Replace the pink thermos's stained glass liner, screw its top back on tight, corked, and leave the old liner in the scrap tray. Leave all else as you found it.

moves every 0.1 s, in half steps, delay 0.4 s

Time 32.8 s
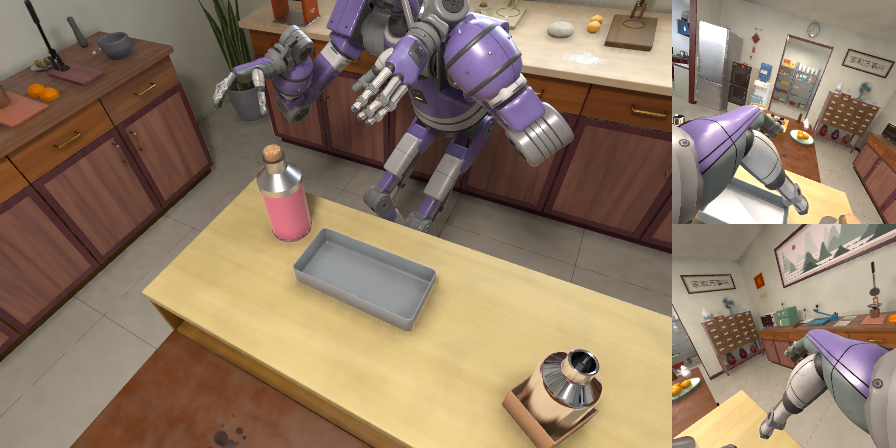C547 R421636483476558422404474510096t515488623i521606624m504606625r487607622e442680553 L496600420420558487499519598096t515512623i521394624m504394625r487393622e581628420

hold
R500494500e513504487 L500494500
R500478500e534504465 L502480502e474500496
R502460500e549494450 L502460502e458494495
R502448500e552478446 L500448500e452484496
R500444500e548468448 L500442500e458472499
R500444500e547464452 L500444500e462470501
R500452500e549466458 L500452500e466474502
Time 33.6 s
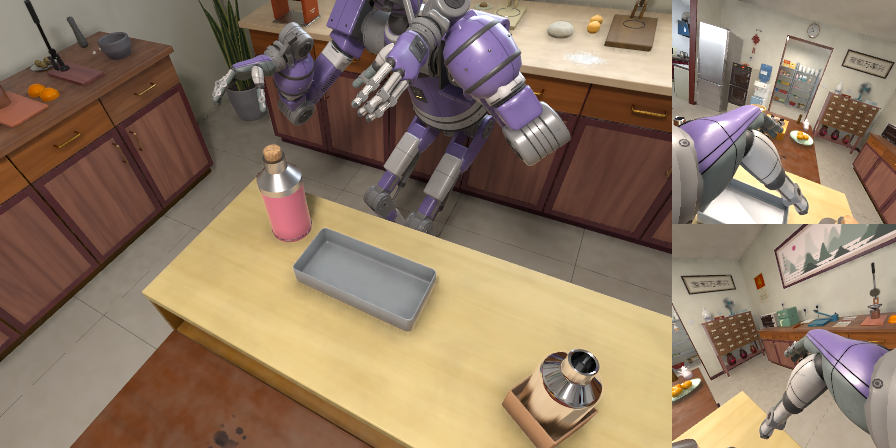C547 R421631483477558422404474509096t515488623i521606624m504606625r487607622e447680547 L496596420420558488499519598096t515512623i521394624m504394625r487393622e576628420

R498464500e554472468 L498464498e472482506
R498482498e556486472 L498482498e474496506
Re541498479 L498498498e482506503
R500504500 Le490508501
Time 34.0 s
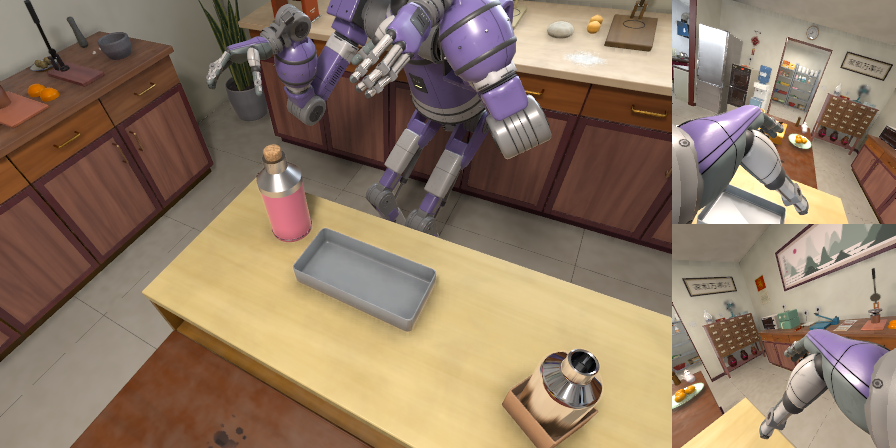C547 R421619483477558422404474509096t515488623i521606624m504606625r487607622e457672537 L496583420420558488499519598096t515512623i521394624m504394625r487393622e568621420

hold
hold
hold
B503499505
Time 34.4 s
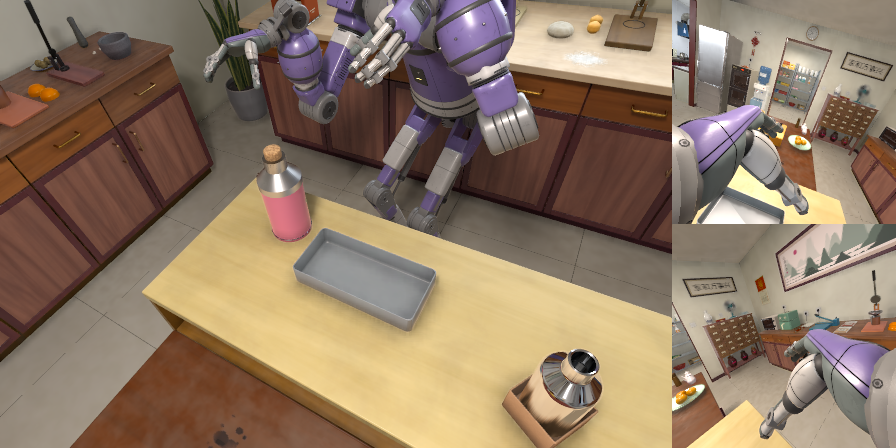C547 R421618483477558422404474509096t515488623i521606624m504606625r487607622e465671533 L496583420420558488499519598096t515512623i521394624m504394625r487393622e565622421

B512498519
B525497538
R496502494 B536496554
B542495564
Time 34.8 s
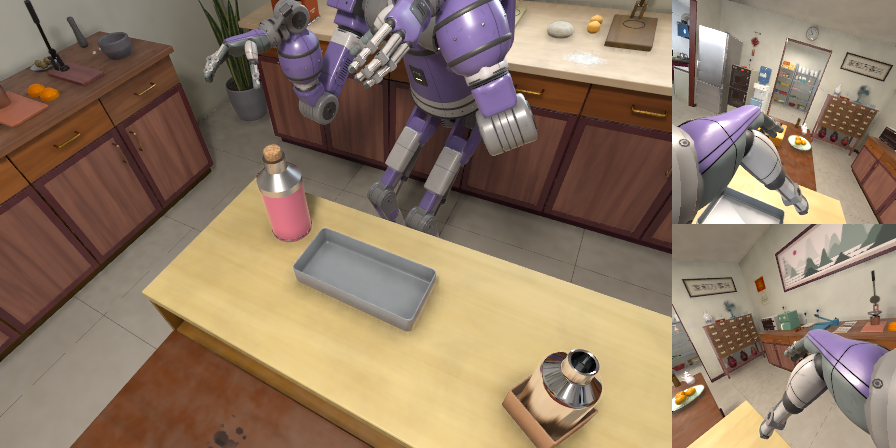C547 R421618482477558422404474509096t515488623i521606624m504606625r487607622e464671532 L497582420420558487498519598096t515512623i521394624m504394625r487393622e564622420

B544495568
B542496565
B535497554
B524497537
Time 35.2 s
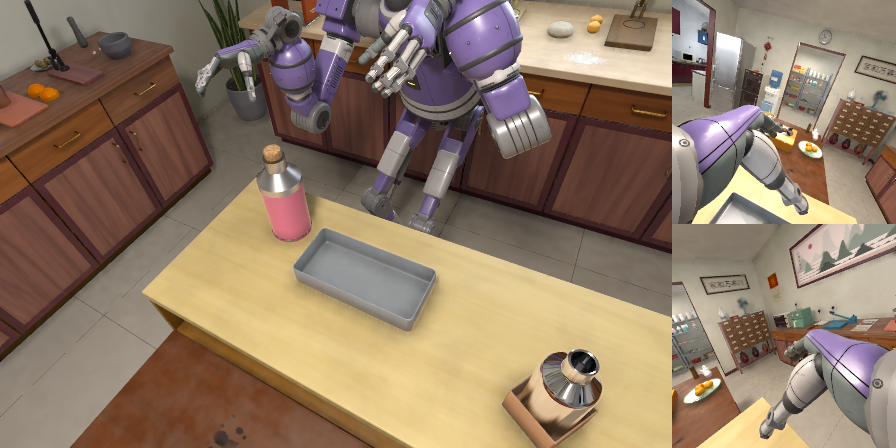C547 R421618454489558419404474494096t515488623i521606624m504606625r487607622e457671514 L505583404423558475483519597096t515512623i521394624m504394625r487393622e571622416

B512498519
hold
hold
hold
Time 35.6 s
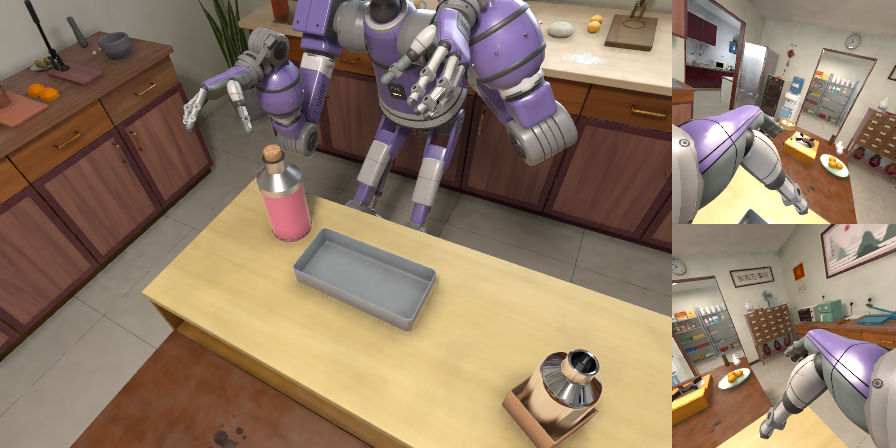C547 R424618430500558419405474481096t515488623i521606624m504606625r487607622e451671490 L514583391427558465470519594096t515512623i521394624m504394625r487393622e580622413

hold
hold
hold
hold
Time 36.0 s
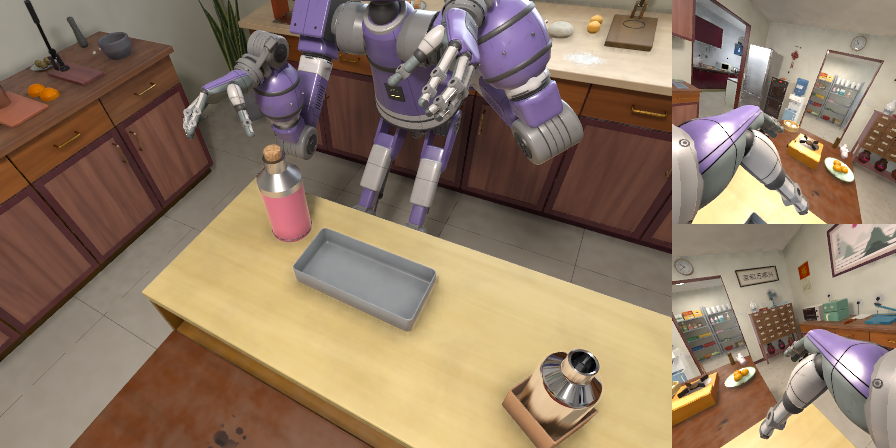C547 R425618429501558419406474480096t515488623i521606624m504606625r487607622e451671489 L515582392427558464469519593096t515512623i521394624m504394625r487393622e580622413

Li500499500
Lt500505498i500493497m500497498r500499500
Lt500513494i500487493m500489494r500493496
Lt501519488i500481487m500485490r500487492
Lt500518487i500481486m500480485r500484489
Lt499512489m500486489r500484488
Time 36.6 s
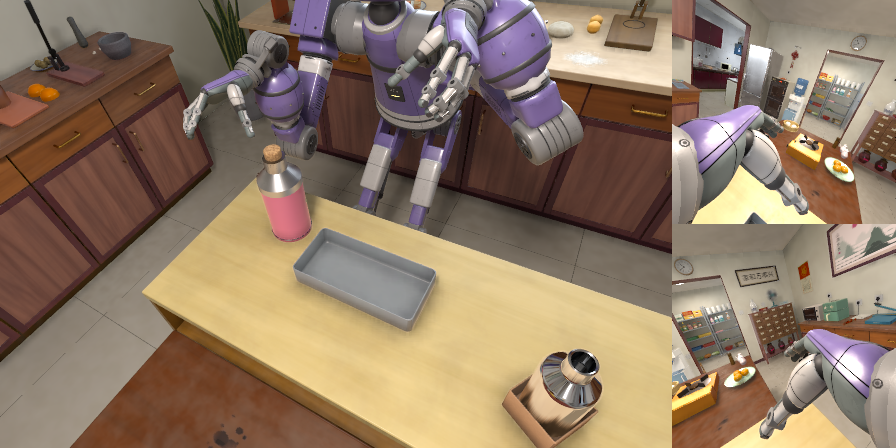C547 R425618429501558419406474480096t515488623i521606624m504606625r487607622e451671489 L515582392427558464469519593096t515513623i521394624m504393625r487393622e580622413

Lt499506493i500493493m500491493
Lr500493494
hold
hold
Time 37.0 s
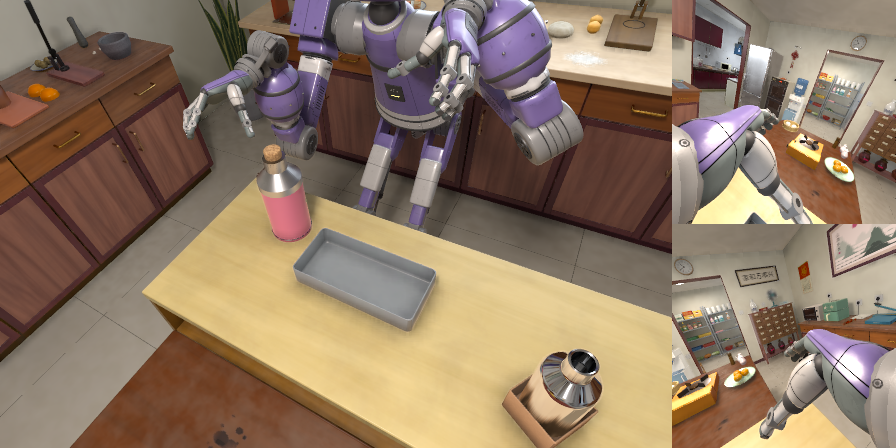C547 R425618429501558419406474480096t515488623i521606624m504606625r487607622e451671489 L515582392427558464469519593096t515533610i521373610m504373611r487376611e580622413

L492506499500502500500
L477516494500508498500
L461528489500514496500e504518504
L443542486500520496500e506526506
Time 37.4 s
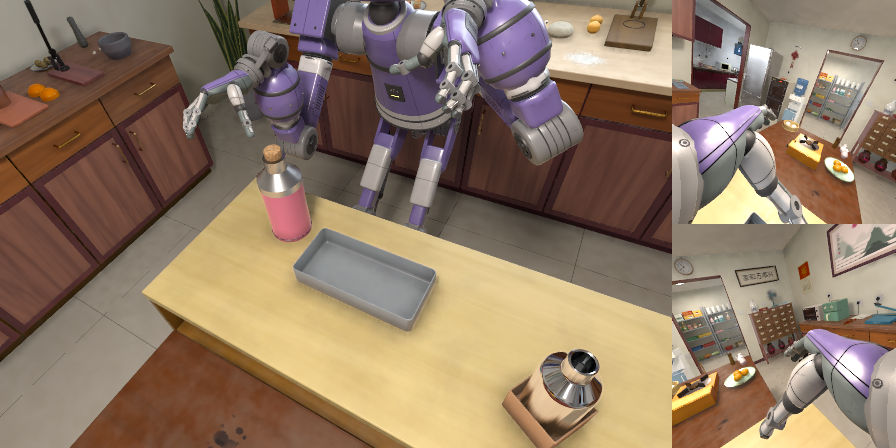C547 R425618429501558419406474480096t515488623i521606624m504606625r487607622e451671489 L515582392427558464469519593096t515536606i521371607m504370608r487369605e580622413

L429560485500524496500e513532509
L417576488500530498500e509544511
L409592495500536500500e509550515
L404610505502540502500e511556519
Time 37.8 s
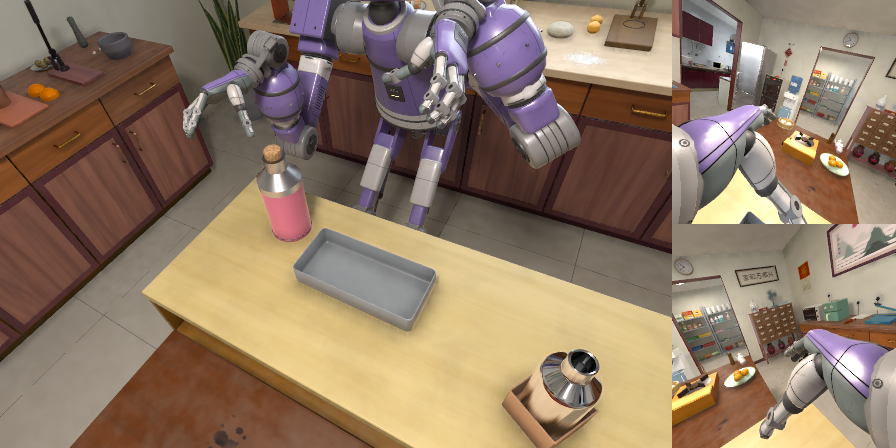C547 R425618429501558419406474480096t515488623i521606624m504606625r487607622e451671489 L507588390425560470478520595096t515536606i521370607m504370608r487369605e580625413

L407622517504542504500e518556525
L414632530507542508500e518554529
L421638544509542509500e522556532
L434638557513540513500e523554534
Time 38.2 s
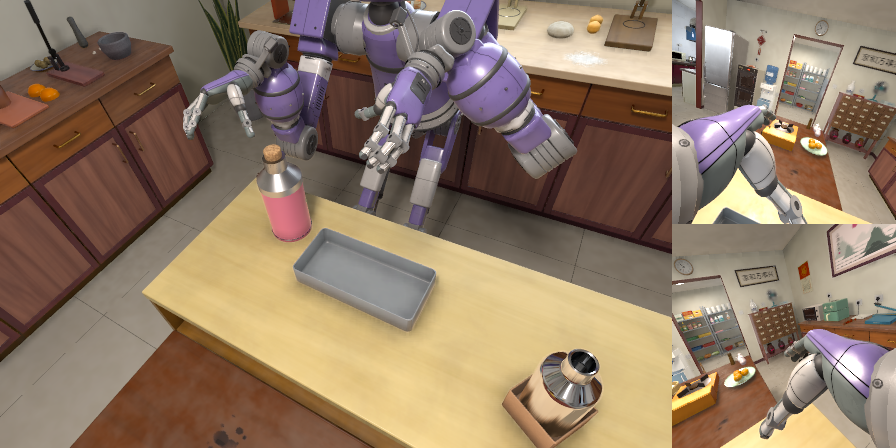C547 R425618429501558419406474480096t515488623i521606624m504606625r487607622e451671489 L487609390421561492505519598096t515536606i521370607m504370608r487369605e582635416

L449628566513538517500e525548536
L465620573515532517500e525544536
L477606574515528517500e525538534
L487590569515524517500e522530532
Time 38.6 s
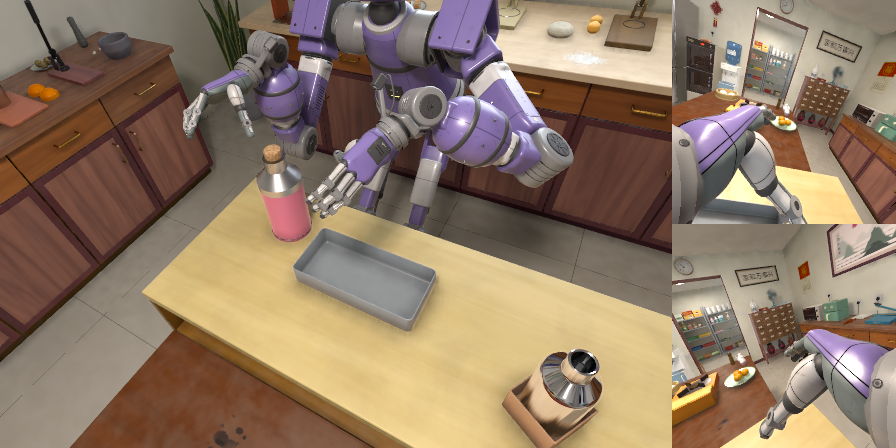C547 R425618429501558419406474480096t515488623i521606624m504606625r487607622e451670489 L473633399419556516529515595096t515536606i521370607m504370608r487369605e586646422

L495574563513520517500e520524529
L500558554511514513500e516518525
L501540540509510509500
L502522524
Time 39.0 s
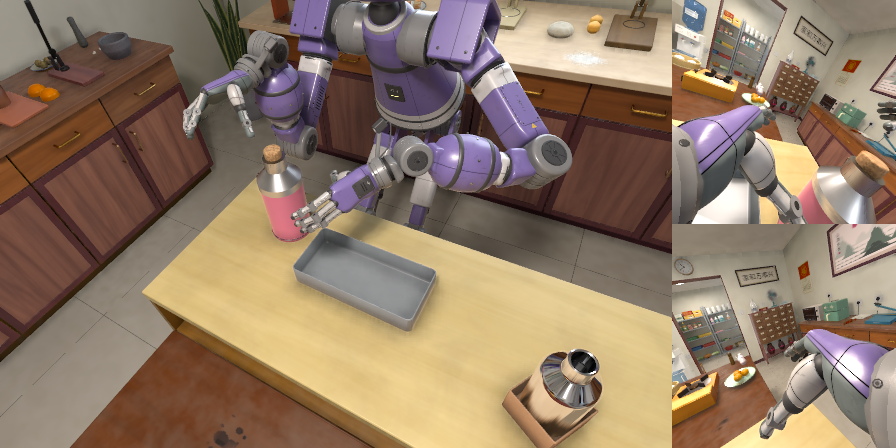C547 R425618429501558419406474480096t515488623i521606624m504606625r487607622e451671489 L467654415418543538546510588096t515536606i521370607m504370608r487369605e591654429

L501510510502502502500
hold
hold
hold
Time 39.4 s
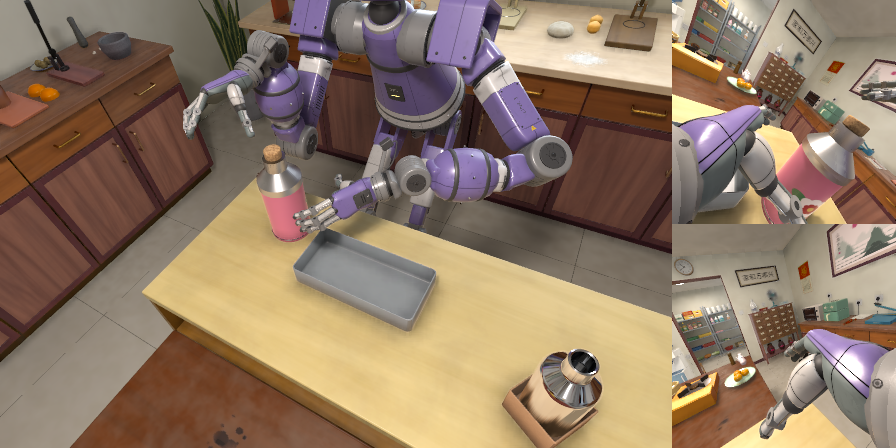C547 R425618429501558419406474480096t515488623i521606624m504606625r487607622e451671490 L468663424419535547552508585096t515536606i521370607m504370608r487369605e593657433

L500500500
Ri501500500m501500500r500484501
Ri502500500r500456492
Rm502500500r502438465
Ri502500500r503451448
Rr503477457
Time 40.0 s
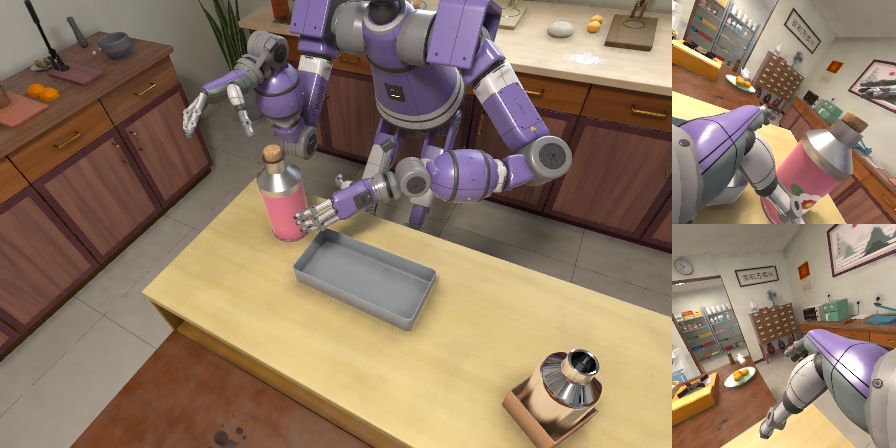C547 R425618429501558419406474480096t515488623i521606624m504606625r487604622e451671490 L468663424419535547552508585096t515536606i521370607m504370608r487369605e593657433

Rr501496479
Rr500499493
Rr500501496
R504496498500498502500r500501497
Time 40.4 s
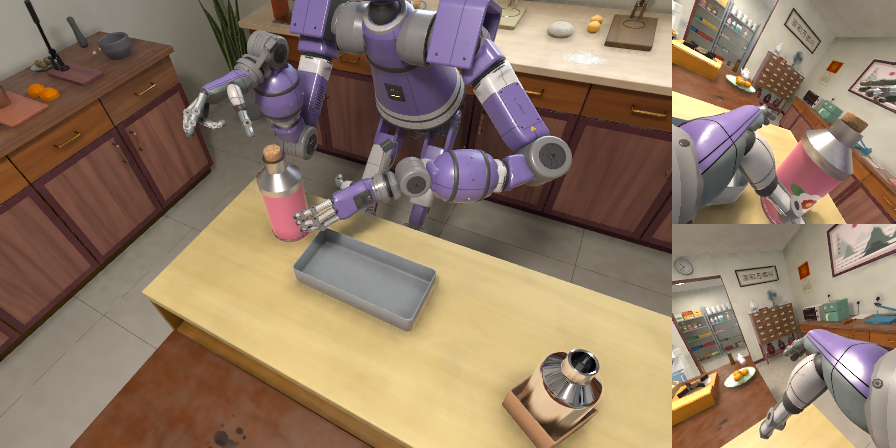C547 R425618429501558419406474480096t515488623i524605624m506606625r490540575e451671490 L468663424419535547552508585096t515536606i521370607m504370608r487369605e593657433

R511482491498494504500r500501498e486492495
R527462480495488510500e467480492
R542444471493482517500e449466488
R560434466494476523500e433450487
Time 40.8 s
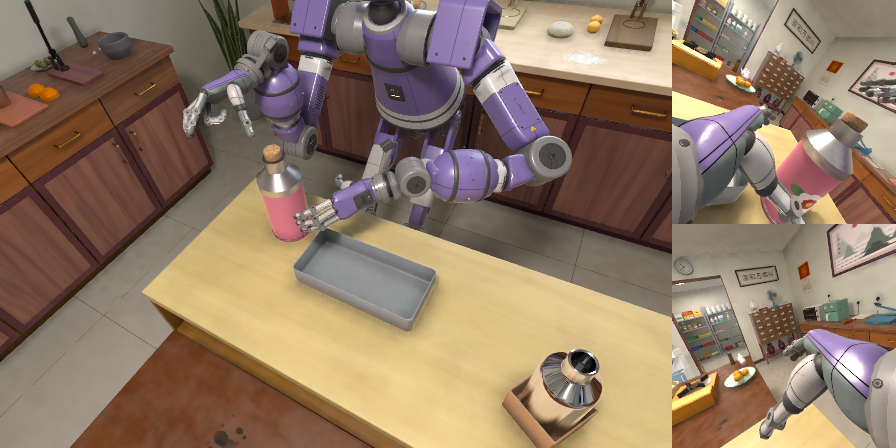C547 R425618429501558419406473480096t515488623i524605624m506606625r490540567e451670489 L468663424419535547552508585096t515536606i521370607m504370608r487369605e593657433

R570432465496472526500e421436490
R578440464500470528500e413420494
R576454468506472530500e406404503
R562474475512476529500e405392513
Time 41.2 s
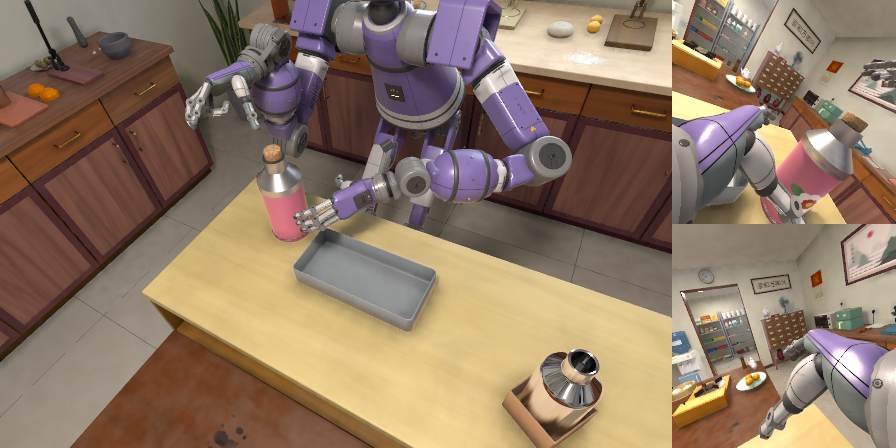C547 R433608424504555417412463471096t515488623i524605624m506606625r490540566e442664487 L468663424419535547552508585096t515536606i521370607m504370608r487369605e593657433

R539492483518484525500e408386527
R509510489523492518500e419384538
R482520497527502512500e426382552
R454526507529510506500e438390561
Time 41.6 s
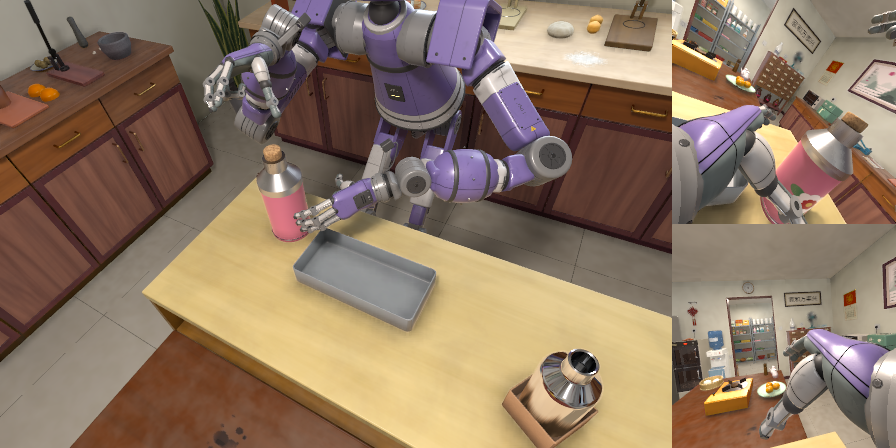C547 R448598417507560420429447454096t515488623i524605624m506606625r490540566e423645487 L468663424419535547552508585096t515536606i521370607m504370608r487369605e593657433

R437524517526518500500e449402566
R428522523524522494500e461416567
R426518527520524493500e471428564
R434512529513522491500e480446556
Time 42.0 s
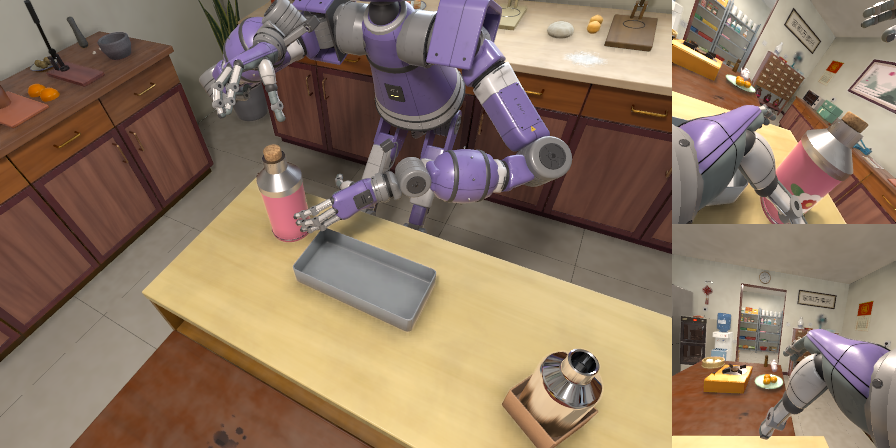C547 R444603417499575434433451445096t515488623i524605624m506606625r490540566e408622497 L468663424419534547552508585096t515536606i521370607m504370608r487369605e593657433

R448508524509518491500e487466541
R467504516506512494500e490476531
R486502507
R496500502502502500500
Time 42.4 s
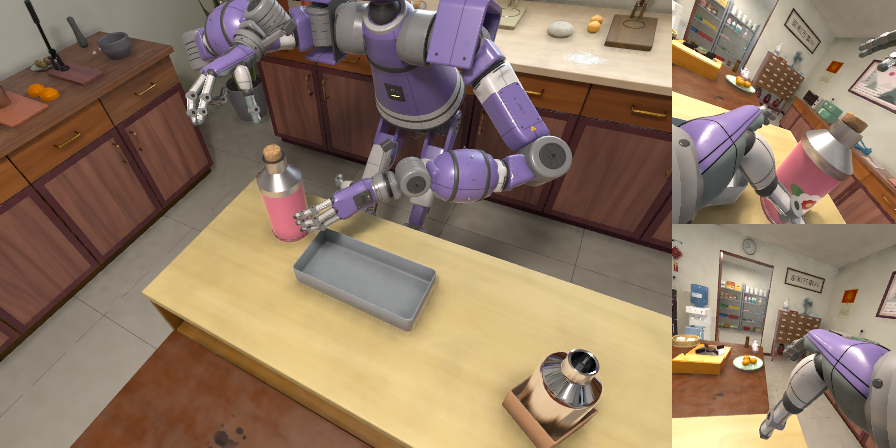C547 R431606422494582443423460450096t515488623i524605624m506606625r490540566e402607510 L468663424419535547552508585096t515536606i521370607m504370608r487369605e593657433

hold
R500500500
hold
R504502500
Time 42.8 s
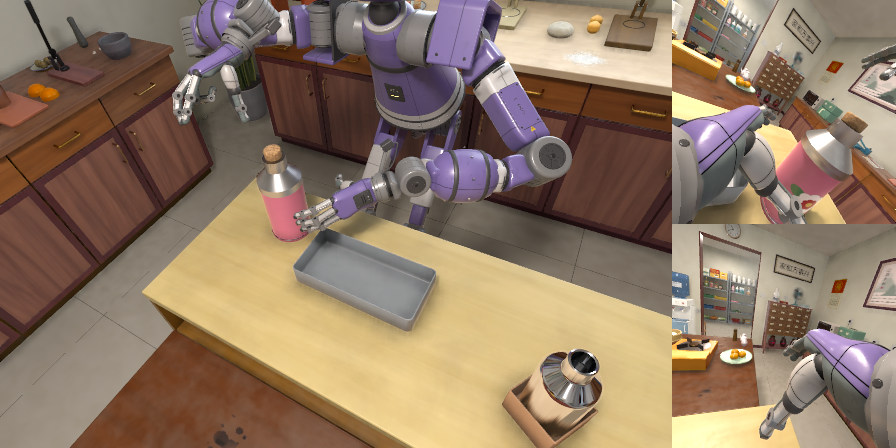C547 R426607425494584446419464454096t515488623i524605624m506606625r490540566e401604513 L468663424419535547552508585096t515536606i521370607m504370608r487369605e593657433

R518514495508500495500e505490486
R541534491521500486500e514470471 Le500500500
R562552493533502482500e525452458
R572564503545508483500e538432447
R569564517549518486500e546422446
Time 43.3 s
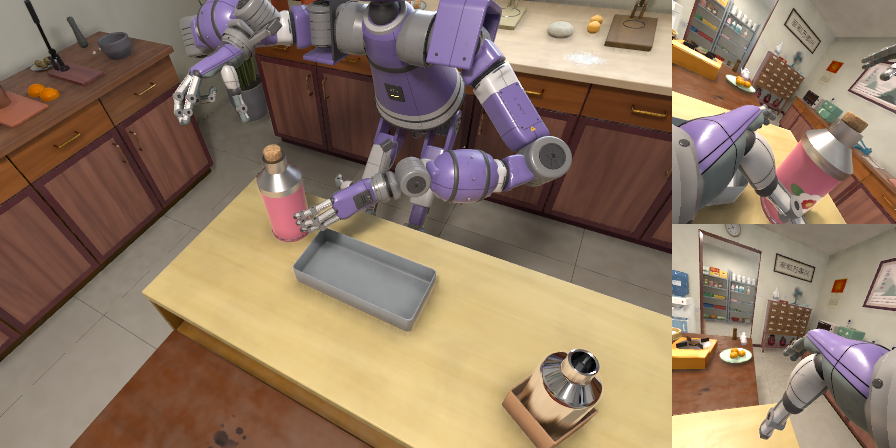C547 R428608425495585447419466453096t515488623i524605624m506606625r490540566e401603512 L468663424419535547552508585096t515536606i521370607m504370608r487369605e593657433

R558556530552526492500e556412450
R537542537546530499500e557420462
R521524537536530501500e550432474
R510514529522524502500e535456485
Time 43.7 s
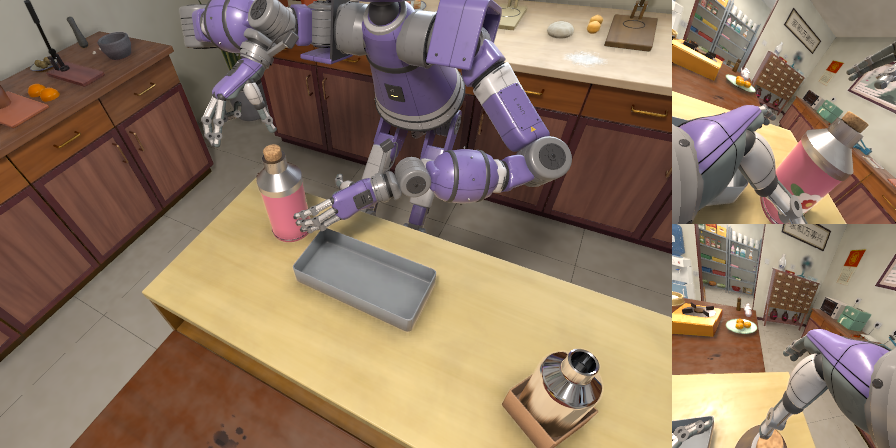C547 R442621426503596473413490452096t515488623i524605624m506606625r490540566e408591502 L467663424419535547552508585096t515536606i521370607m504370608r487369605e593657433

R503504516510512503500e520478493
R500502506504504502500e508492497
R500498500502500500500
hold
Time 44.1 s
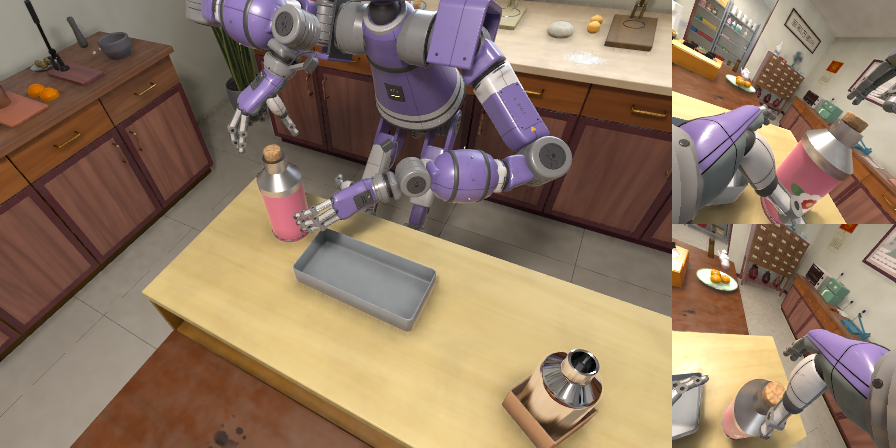C547 R447627434501600498405500469096t515488623i524605624m506606625r490540566e418577496 L468663424419534547552508585096t515536606i521370607m504370608r487369605e593657433

hold
R500516498t500505501i500491501m500494500 L490506505t500495506i500505505m500505505r500505505
R498532498t500511501i500486501m500489500 L482512507t500490509
R498540498t500511501i500486500m500488500 L477516508i500506505m500505505r500506505
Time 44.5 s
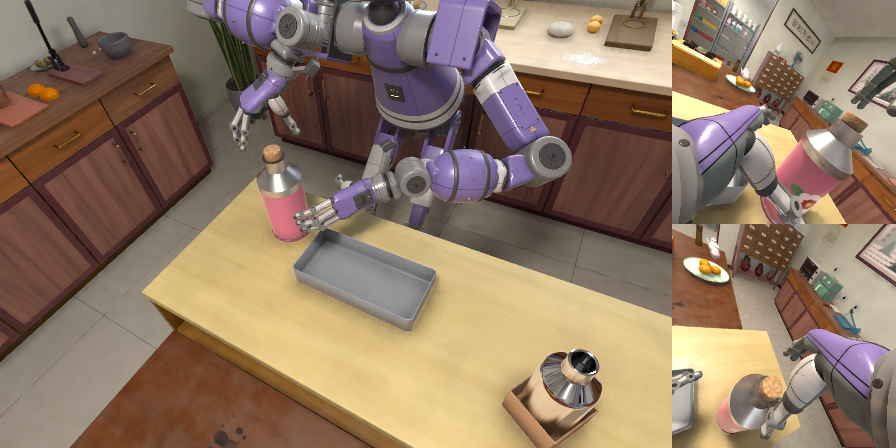C547 R447627435500600500404500471096t515488623i524605624m506606625r490540566e419576496 L468663424419535547552508585096t515536606i521370607m504370608r487369605e593657433

R500540498t500513500i500490500m500488500 L475514510t500498502i500507505m500506505r500507505
R502538500t500505500m500495500 L473516510t500501500
R500536500t500506500i500494500m500494500 L475516510t500501499m500504502
R498536500t500509500i500491500m500491500 L475516510t500498501
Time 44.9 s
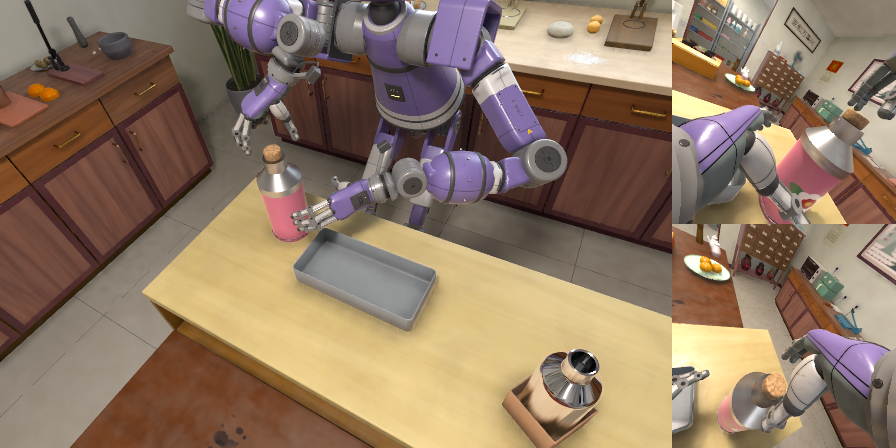C547 R447632434500600500404500471082t515497624i524592625m506597625r490540566e418579495 L465665425419535547552508585096t515528614i521375612m504375613r487374609e590660434

R498532500t500513500i500488500m500488500 L473516510t500499500i500501500m500502500
R500520500t500512500i500488500m500488500 L473518510t500494503i500505502m500503501
Rt500511500i500493500m500488500 L473518510t500499500i501500500m500499500
Rt500499500i500499500m500497500 L471516512t500494503i500503502m500502501
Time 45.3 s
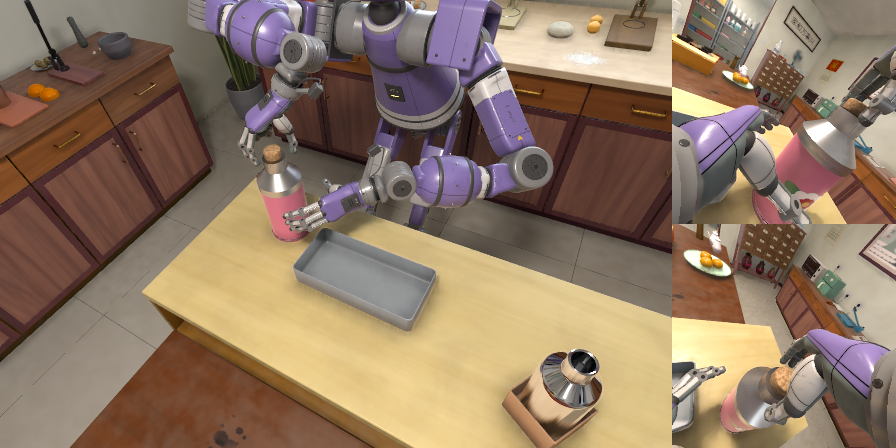C547 R447640434500600500404500471064t515506624i524583625m506587625r490540566e417583493 L459668427419535547552508585096t515528614i521381616m504380617r487380613e585665435

Rt501515498i499491498m500495498r500500498 L469516512t500500501i500499501m500501502r500503502
Rt503531492i498483496m500488495r500500497 L467516512t500497502i500503502m500504503r500505504
Rt504543485i497477494m500481493r500500497 L467514512t500498502i500504503m500504503
Rr500500497 L478506508t500497502i500506504m500505504r500505503
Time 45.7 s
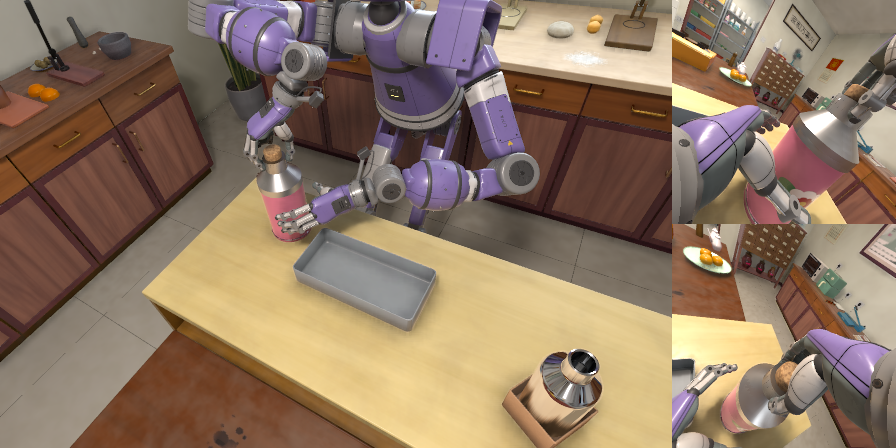C547 R447642434500600500404500471046t515515625i524576626m506576626r490540566e417584493 L453672429419535547553508585096t515524616i521383617m504381617r487380613e579669437

R500500500t504544484i497474493m499479493r500500497 L490502503t500497502m500505503r500505503
Rr500500497 Lt500497501
Rt504540486i498475494m500480494r500500497 L500500500r500502501
Rt503533490i498479495m500484495r500501497 Lt500498501
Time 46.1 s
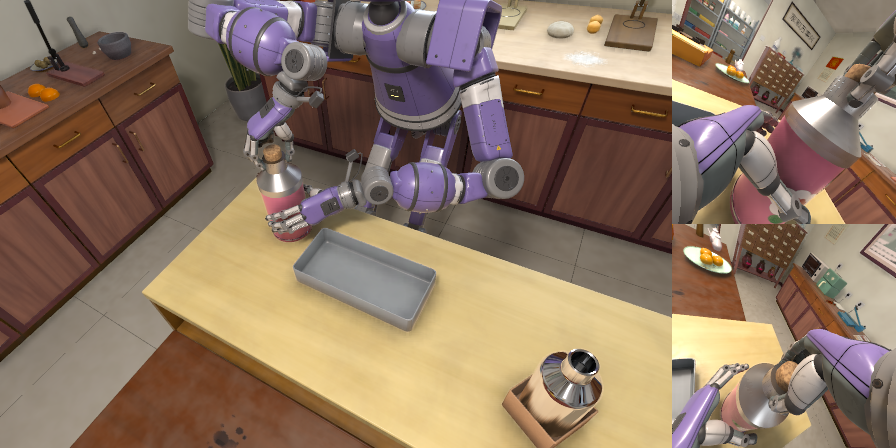C547 R447643434500600500404500471043t515517624i524575625m506575625r490540563e417584493 L447674432419534547553508585096t515521618i521387620m504386621r488385617e573673439

Rt503532491i498480496m500485496 Lt500496501i500505502m500502500r500504502
R500504500t503536489i497478495m500483495r500501498 Lt500482505i500513504m500506501r500507502
R502506502t503534490i498479495m500484495r500501498 Lt501475505i499517505m500508502
R502506502t503538488i497476494m500482494 Lt501464504i499520504m500511502r500504501
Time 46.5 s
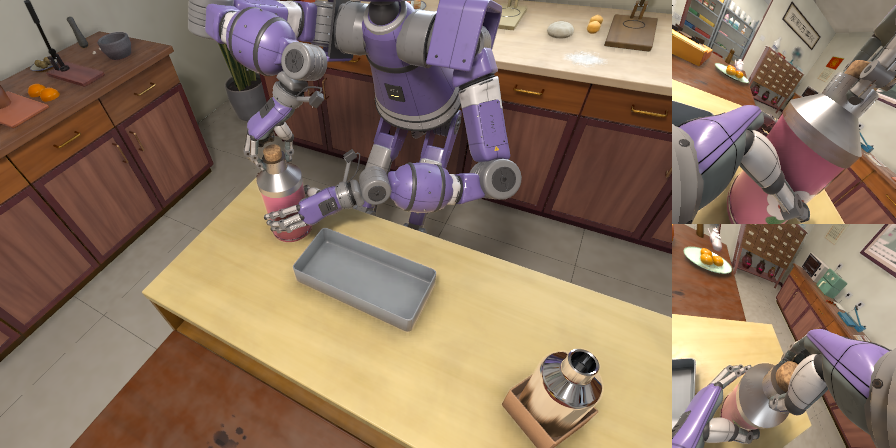C547 R447642434500600500404500471043t515517624i524575626m506575625r490541559e417584493 L447674432419535547552508585096t515518620i521389622m504389623r488389619e573673440

Rt504541485i497474493m499479493r500501499 Lt502457501i499521502m500511501
R502508502t504543484i496473492m499478492r500501499 L498500496500500502500
L498500496t502453502i499528503m500511501r500505500
L500502496500500500500r500506500
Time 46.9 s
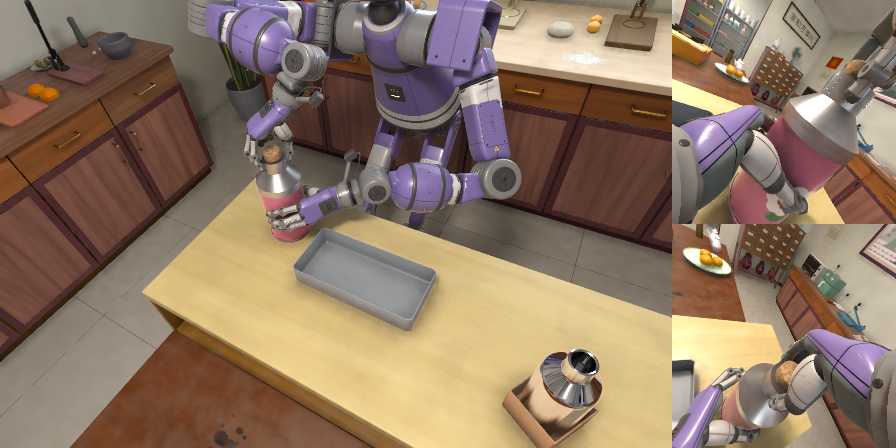C547 R447642434500600499404499471043t515518624i525575626m506576625r490542556e417584493 L448674432419535547553508585096t515510622i521399625m504397624r488395621e573673440

L500504498
Lt501452501m500509501
L498506500
hold
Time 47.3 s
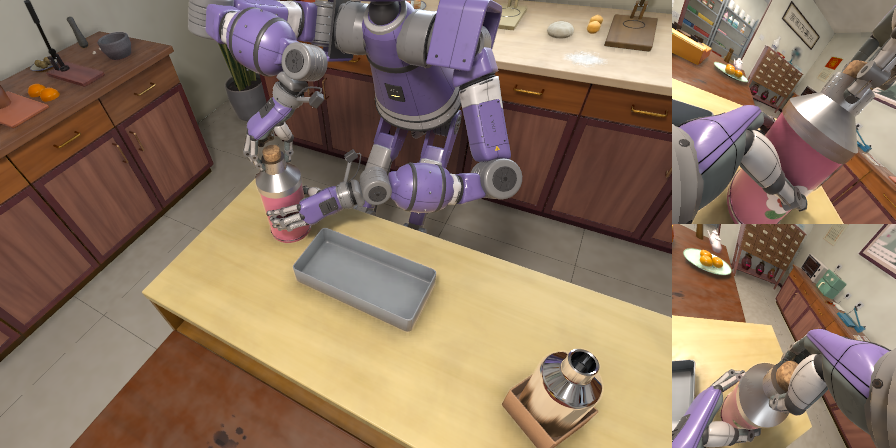C547 R447642434499600499404499471042t515518624i524575626m505576625r490543556e417584493 L448674432419534548553508584094t515510623i521400625m504401625r488400622e573673439

hold
R502506504502492498500
R502506504502484498500e495496510
R502506504502476500500
R502506502502472500500
R502506502502468498500
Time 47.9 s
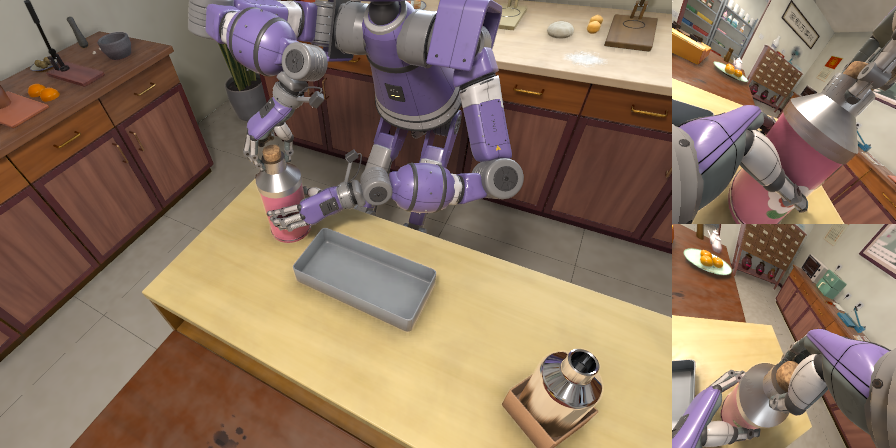C547 R447642434499600499404499470042t515518624i523575626m505576625r490543556e417584493 L448674432419534548553508584095t515510624i521400625m504401626r488402622e573673439

R502506502502464498500
R504506502502456500500t497542484i499471492m501480493
R506506502500444500500
R506506502500424498500t491542484i499470491e460522561 Lt499453501i500529503
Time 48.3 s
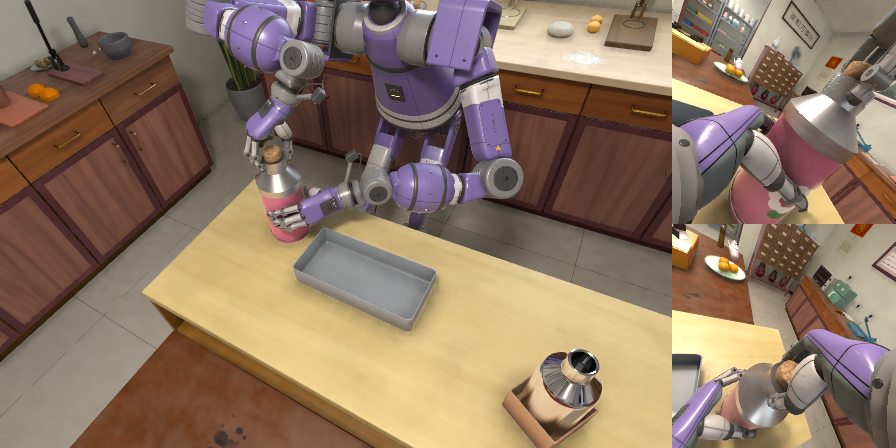C547 R447643434499600500410499455042t519518624i522576626m504575625r490543556e414584497 L448674432419534548553508584095t516510624i520400625m504401626r488402622e573673439

R506506502502406498500
R506506502502390498500t486541484m502483494e456538581
R506506502502384498500
R502506502502386498500i499471491m502479492 Lt498453501i500529503
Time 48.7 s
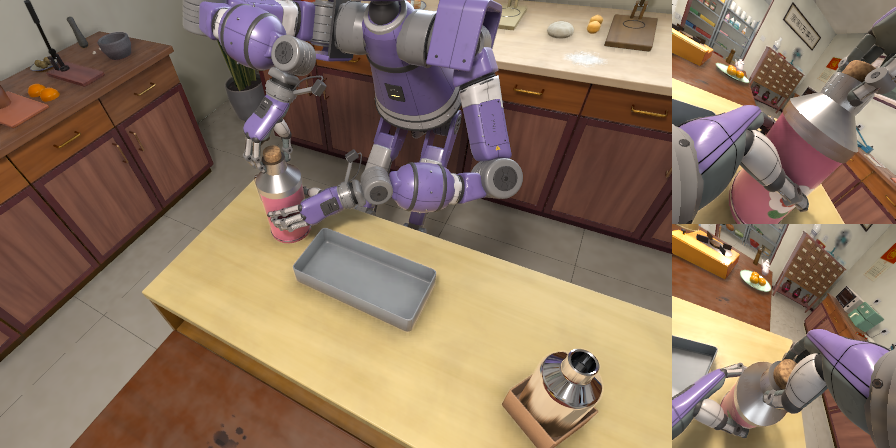C547 R446642434499600499428499430040t527519624i522577626m504572625r490543556e408587505 L448674432418534546552508585095t516510624i520400625m504401626r488402622e573674441

R502504504502396498500t504541485i498473492m500477492e483532535
R500504502502400498500
R500502502500400500500t511541485i496476493
R500502502500398500500t512542485
